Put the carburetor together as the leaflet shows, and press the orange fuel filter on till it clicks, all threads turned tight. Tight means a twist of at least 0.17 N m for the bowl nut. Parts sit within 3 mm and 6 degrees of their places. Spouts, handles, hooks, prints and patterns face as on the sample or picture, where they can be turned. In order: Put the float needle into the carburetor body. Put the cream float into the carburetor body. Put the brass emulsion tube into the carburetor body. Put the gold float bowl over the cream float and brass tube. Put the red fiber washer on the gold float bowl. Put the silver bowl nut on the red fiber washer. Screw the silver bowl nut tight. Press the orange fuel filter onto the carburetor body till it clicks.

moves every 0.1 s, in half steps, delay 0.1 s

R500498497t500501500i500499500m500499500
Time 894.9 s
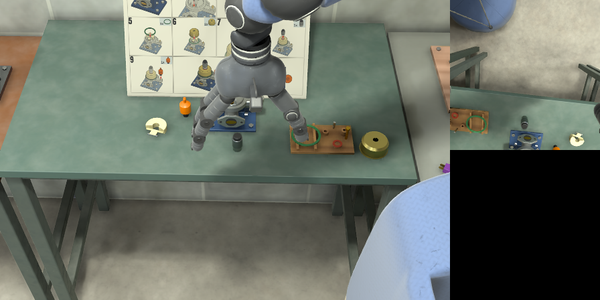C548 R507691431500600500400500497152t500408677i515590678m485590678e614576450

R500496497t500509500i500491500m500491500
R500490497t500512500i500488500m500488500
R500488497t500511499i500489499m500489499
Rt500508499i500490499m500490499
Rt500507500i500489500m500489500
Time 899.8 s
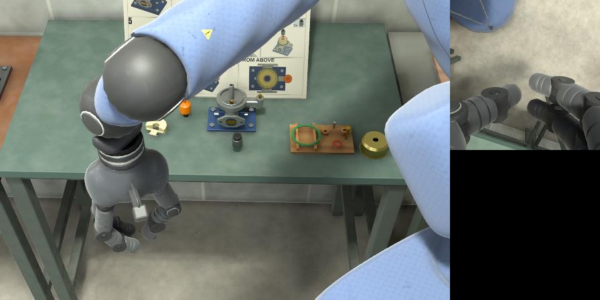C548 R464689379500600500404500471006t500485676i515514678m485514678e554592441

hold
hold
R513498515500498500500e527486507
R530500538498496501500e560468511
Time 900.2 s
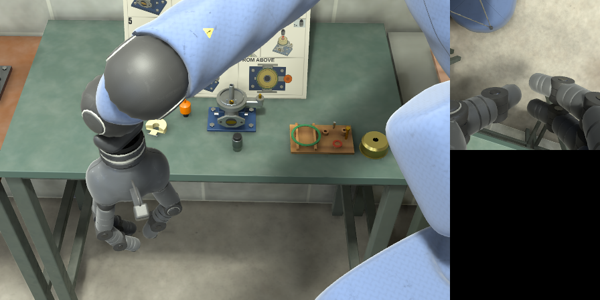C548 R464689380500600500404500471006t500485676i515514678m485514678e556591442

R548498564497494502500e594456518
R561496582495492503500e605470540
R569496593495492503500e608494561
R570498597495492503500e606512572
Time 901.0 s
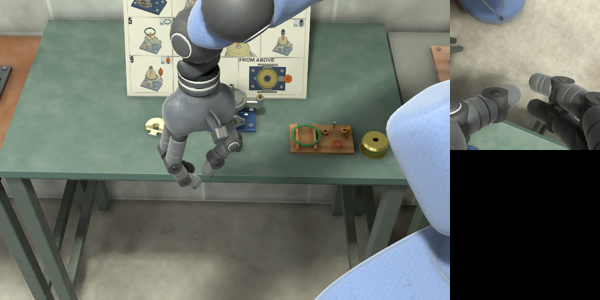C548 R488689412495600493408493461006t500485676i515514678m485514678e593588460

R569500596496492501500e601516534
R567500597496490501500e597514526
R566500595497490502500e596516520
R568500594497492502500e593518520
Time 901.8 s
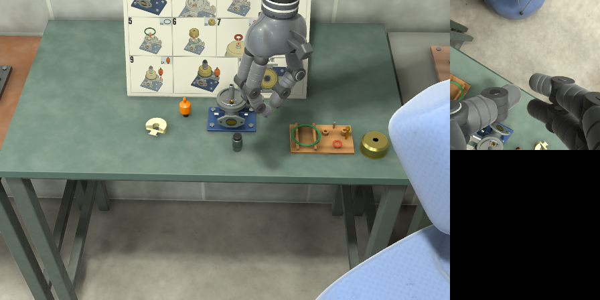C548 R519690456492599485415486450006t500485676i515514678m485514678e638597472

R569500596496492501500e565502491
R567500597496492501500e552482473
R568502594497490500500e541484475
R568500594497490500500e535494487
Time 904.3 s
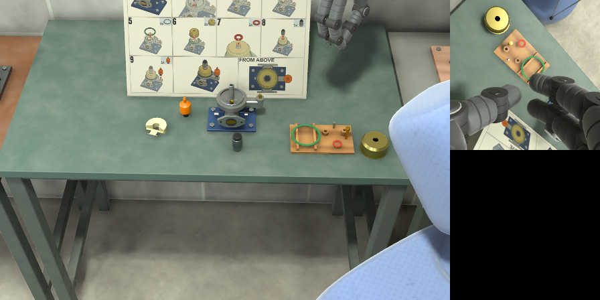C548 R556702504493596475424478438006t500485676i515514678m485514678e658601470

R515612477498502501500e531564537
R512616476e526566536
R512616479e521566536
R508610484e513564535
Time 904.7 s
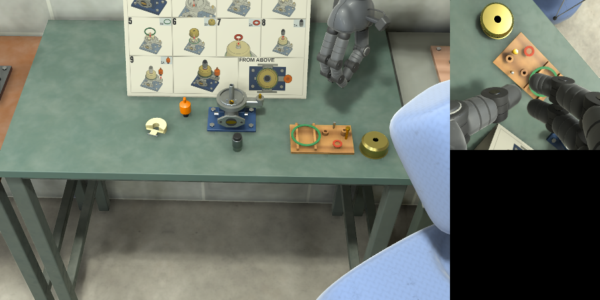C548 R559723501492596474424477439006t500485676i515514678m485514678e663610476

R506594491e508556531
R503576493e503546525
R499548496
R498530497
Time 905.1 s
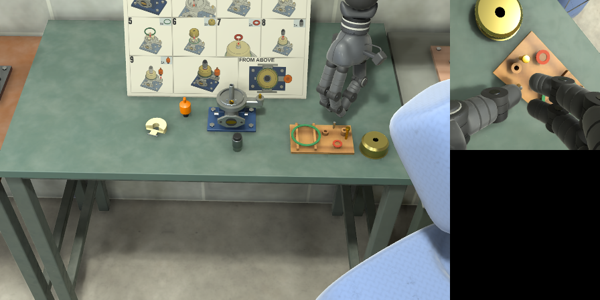C548 R560742499492596474424477439006t500485676i515514678m485514678e664621482

R498512497
R500502497
hold
hold
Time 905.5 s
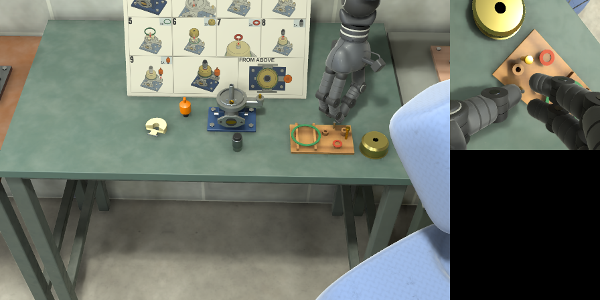C548 R560745499492596474424477439006t500485676i515514678m485514678e664624483

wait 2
R498500497
R497502492
R496506491
R496506491502500499500
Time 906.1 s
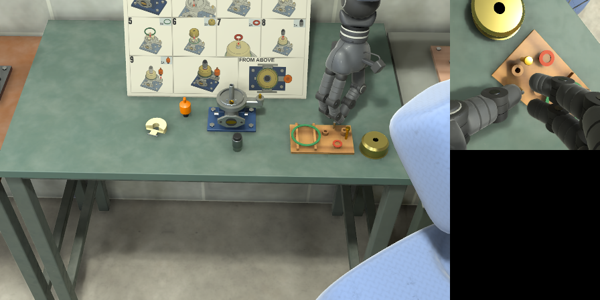C548 R560746499492596474424477439006t500485676i515514678m485514678e664624484

R497508492
R498508494
R499508496
R499508498
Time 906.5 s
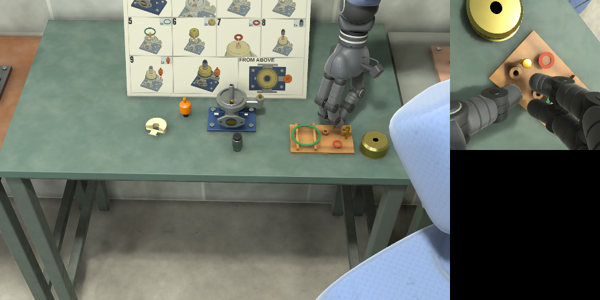C548 R560748498492596475424478439006t500485676i515514678m485514678e663625484

R499510498
R499510498
R498510497
R498508497
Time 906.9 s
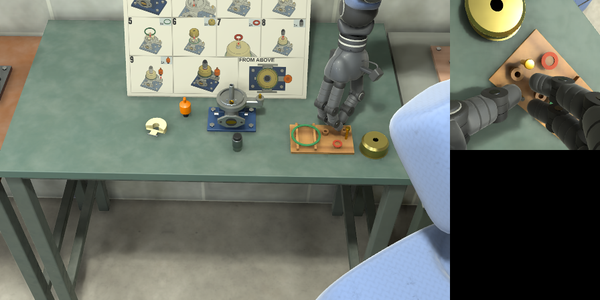C548 R560751498492596475424478439006t500485676i515514678m485514678e663627485

R499508498
R499508498
R499508498
hold
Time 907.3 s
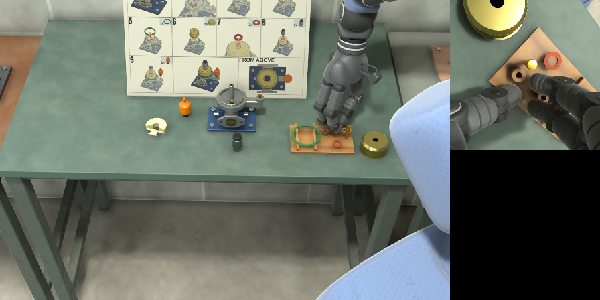C548 R560753498492596475424478439006t500485676i515514678m485514678e663628486

hold
hold
Rt500505500i500495500m500495500
hold
Rt500505500i500494500m500494500
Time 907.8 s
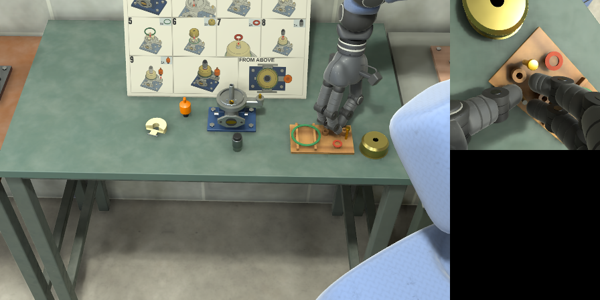C548 R560753498492596475424478439000t500488677i515511678m485511678e663629486

Rt500501500i500499500m500499500
Rt500503498i500498498m500497498
hold
Rt500504498i500497499m500496498
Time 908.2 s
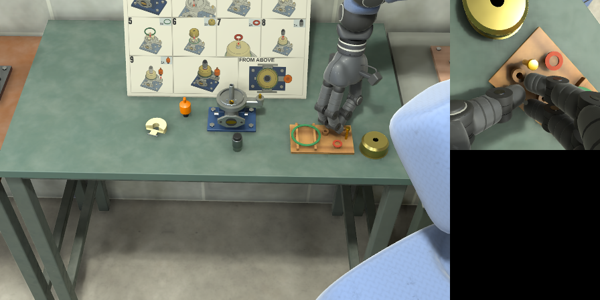C548 R560753498492596475424478439000t500490676i515507677m485509678e663629486

Rt500503499m500496499
hold
R499494496
R499488496
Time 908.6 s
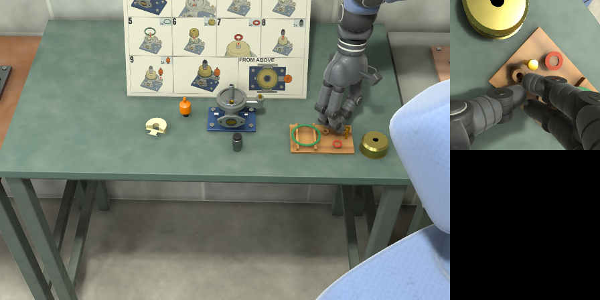C548 R560753498492596475424478439000t500490676i515506677m485509678e663629486

R498474497e500486493
R494454499e499476488
R476440500500502500500e486470491
R447440501e460474499
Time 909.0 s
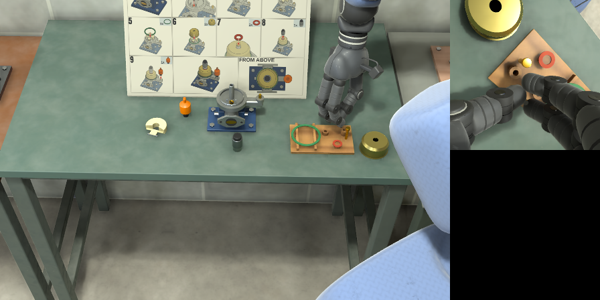C548 R558745498492596475424478440000t500490676i515506677m485509678e662624484

R418446502500502500500e436478507
R405456504e424484510
R400462505500504500500e418488512
R402464504e417492511
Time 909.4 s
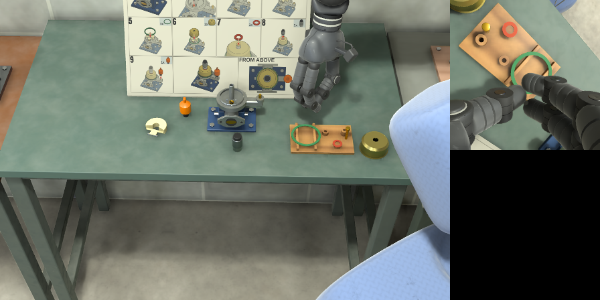C548 R540736499492596475422478441000t500490676i515506677m485509678e647619485

R402464504e417492508
R402464504501504502500e417494505
R399464503e415494502
R399464503501504502500e413494499
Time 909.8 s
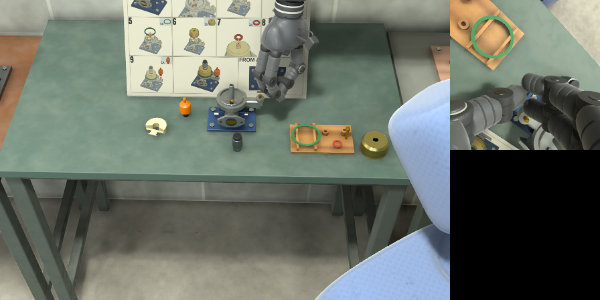C548 R520728501491596475421478443000t500490676i515506677m485509678e629616486

R406468503
R416474503
R437488501501502502500
R463506500
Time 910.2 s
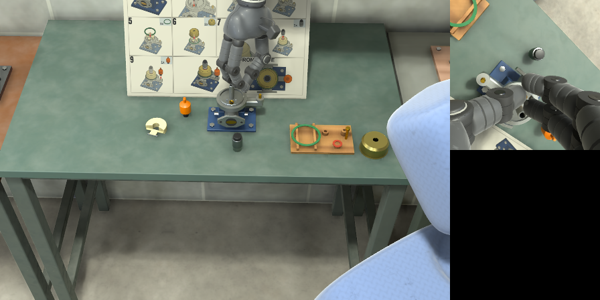C548 R502724502491596475420478444000t500490676i515506677m485509678e613615485

R484514499
hold
hold
hold
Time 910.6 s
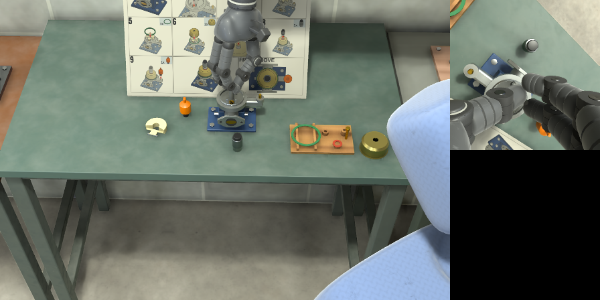C548 R500726502490596475420478444000t500490676i515506677m485509678e611617486

hold
R497512500
R496526501499500498500
R496532501
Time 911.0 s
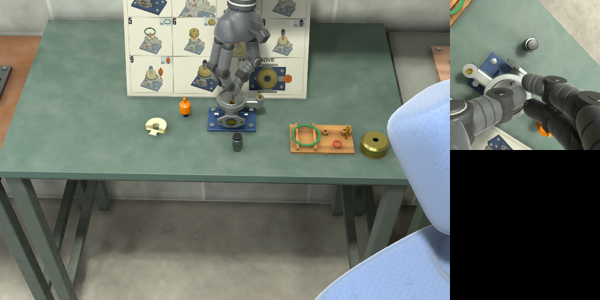C548 R500728503491596475420478444000t500490676i515506677m485509678e611619487

R496528498e493516507
R499520496
R499512496
hold
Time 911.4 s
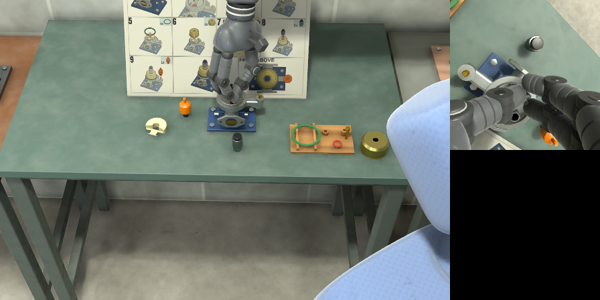C548 R500733503491596475420478444000t500490676i515506677m485509678e610621487

R499500498
hold
hold
Rt500502500
Rt500501500m500499500
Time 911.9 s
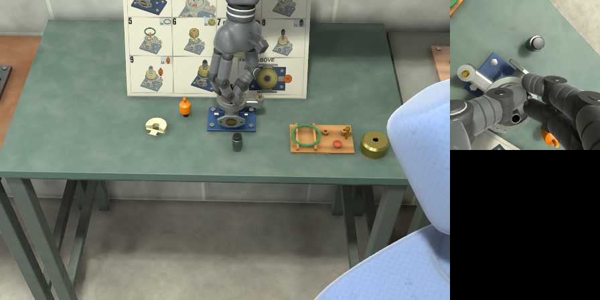C548 R500734503491596475420478444000t500490676i515506677m485509678e610621488

Rt500499500i500501500m500501500
Rt500498500i500502500m500502500
Rt500496500i500504500m500503500
Rt500496500i500505500m500504500
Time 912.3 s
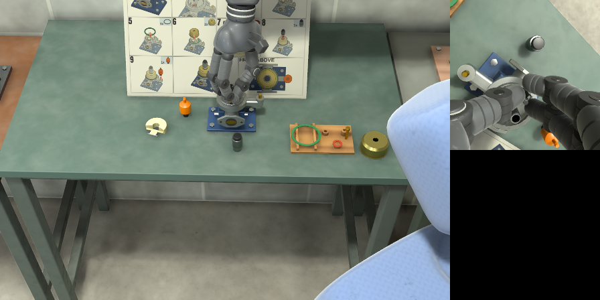C548 R500734503491596475420478444000t500488676i515507677m485511679e610621488

Ri500506501m500504500
Ri500505501
Rt500499500i500504501
Rt500499500
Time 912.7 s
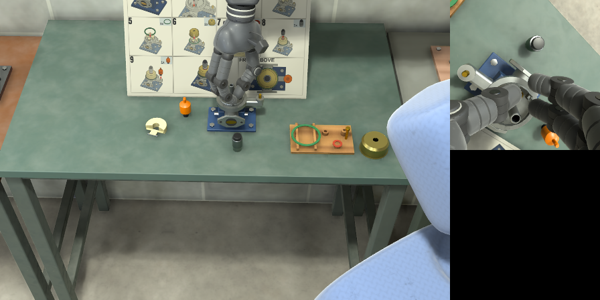C548 R500734503491596475420478444007t500485676i515513678m485515679e610621488

R498496497
R498482497
R499468498
R499464498
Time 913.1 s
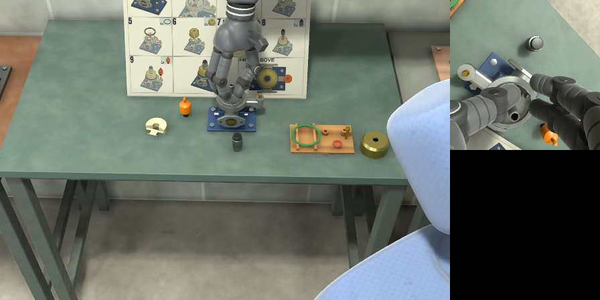C548 R500732503491596475420478444008t500484676i515514678m485515679e610621487

R499470496
R499482496
hold
hold
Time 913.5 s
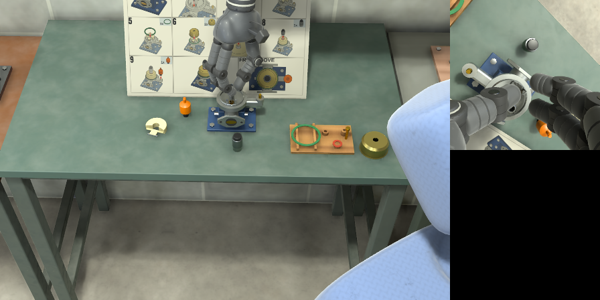C548 R500727503491596475420478444008t500484676i515514678m485515679e610618486

hold
hold
hold
hold
